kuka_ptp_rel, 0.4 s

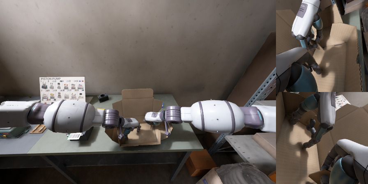R joints 108 52 -108 117 41 -34 22, 671 -99 42, 32 -8 -94, 46 89 8, 0, tips 20 47 133, 28 64 136, 9 56 75. L joints 110 46 -112 120 48 -38 42, 599 38 23, 1 0 -100, -63 78 0, 50, tips 21 -10 153, 21 -107 155, 8 -54 93. Torso joints 463. Base. Head 0 33. Camera 209 0 623, 84 0 -54, 0 -100 0

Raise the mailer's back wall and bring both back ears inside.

R: PTP_REL {A1 0.64, A2 -0.96, A3 0.11, A4 -2.39, A5 2.13, A6 0.55, A7 -0.80}
L: PTP_REL {A1 2.84, A2 -1.52, A3 -2.10, A4 -3.21, A5 5.12, A6 3.14, A7 -4.19}
L: GRIP(56.8)
L: SET_thumb({thumb_x 0.4, thumb_y 1.9, thumb_z -0.3})
L: SET_index({index_x -1.0, index_y 0.5, index_z 0.3})
